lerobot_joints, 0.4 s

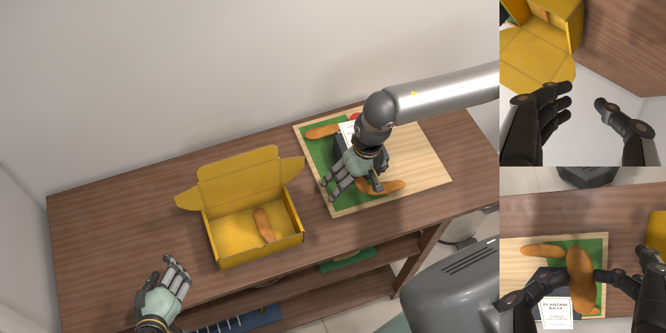R joints 116 43 -118 118 -72 12 87, 472 -212 131, 1 1 -100, 25 97 1, 27, tips 0 -25 129, 23 77 146, 0 20 130, -23 78 145. L joints 106 104 -113 138 -26 -8 25, 498 300 209, 75 -44 -50, 22 87 -44, 31, tips 0 25 145, 23 -23 146, 0 -23 146, -23 -23 146. Torso joints 713. Base. Camera 70 283 1226, 46 -23 -86, -54 -84 -6
{"right_j1.pos": 116.0, "right_j2.pos": 43.0, "right_j3.pos": -117.9, "right_j4.pos": 117.9, "right_j5.pos": -72.1, "right_j6.pos": 11.6, "right_j7.pos": 86.8, "right_grip.pos": 21, "right_thumb_x.pos": 0.0, "right_thumb_y.pos": -24.9, "right_thumb_z.pos": 128.8, "right_index_x.pos": 23.0, "right_index_y.pos": 77.3, "right_index_z.pos": 145.5, "right_middle_x.pos": 0.0, "right_middle_y.pos": 19.8, "right_middle_z.pos": 129.9, "right_ring_x.pos": -23.0, "right_ring_y.pos": 78.1, "right_ring_z.pos": 145.2, "left_j1.pos": 105.6, "left_j2.pos": 103.6, "left_j3.pos": -113.2, "left_j4.pos": 137.9, "left_j5.pos": -26.4, "left_j6.pos": -7.9, "left_j7.pos": 25.1, "left_grip.pos": 24, "left_thumb_x.pos": 0.0, "left_thumb_y.pos": 25.2, "left_thumb_z.pos": 145.1, "left_index_x.pos": 23.0, "left_index_y.pos": -23.1, "left_index_z.pos": 146.2, "left_middle_x.pos": 0.0, "left_middle_y.pos": -23.1, "left_middle_z.pos": 146.2, "left_ring_x.pos": -23.0, "left_ring_y.pos": -23.1, "left_ring_z.pos": 146.2, "t1.pos": 713.5, "forward.pos": 0.0, "left.pos": 0.0, "turn_left.pos": 0.0}

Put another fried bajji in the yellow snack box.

{"right_j1.pos": 112.1, "right_j2.pos": 29.7, "right_j3.pos": -113.9, "right_j4.pos": 114.5, "right_j5.pos": -70.4, "right_j6.pos": 11.8, "right_j7.pos": 97.5, "right_grip.pos": 10, "right_thumb_x.pos": 0.0, "right_thumb_y.pos": -19.5, "right_thumb_z.pos": 126.2, "right_index_x.pos": 23.0, "right_index_y.pos": 77.1, "right_index_z.pos": 145.6, "right_middle_x.pos": 0.0, "right_middle_y.pos": 12.0, "right_middle_z.pos": 126.9, "right_ring_x.pos": -23.0, "right_ring_y.pos": 78.8, "right_ring_z.pos": 144.8, "left_j1.pos": 105.6, "left_j2.pos": 103.4, "left_j3.pos": -113.0, "left_j4.pos": 137.8, "left_j5.pos": -26.6, "left_j6.pos": -7.9, "left_j7.pos": 25.3, "left_grip.pos": 24, "left_thumb_x.pos": 0.0, "left_thumb_y.pos": 25.0, "left_thumb_z.pos": 145.3, "left_index_x.pos": 23.0, "left_index_y.pos": -23.2, "left_index_z.pos": 145.9, "left_middle_x.pos": 0.0, "left_middle_y.pos": -23.2, "left_middle_z.pos": 145.9, "left_ring_x.pos": -23.0, "left_ring_y.pos": -23.2, "left_ring_z.pos": 145.9, "t1.pos": 712.3, "forward.pos": 0.0, "left.pos": 0.0, "turn_left.pos": 0.0}
